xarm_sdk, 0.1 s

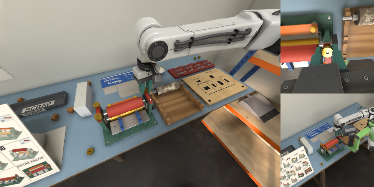R 771 15 159, 0 0 -100, 7 -100 0, 26. Base. Head -25 50. Camera 512 162 479, 58 -27 -76, -43 -91 0
arm.set_servo_cartesian([770.9, 15.1, 158.7, -179.9, 0.1, 4.1])
arm.set_gripper_position(232)
base.move(0.0, 0.0, 0.0)
head.move(-25.2, 49.8)

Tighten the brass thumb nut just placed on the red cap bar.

arm.set_servo_cartesian([770.2, 15.5, 158.3, -179.9, 0.1, -14.4])
arm.set_gripper_position(0)
base.move(0.0, -0.2, 0.0)
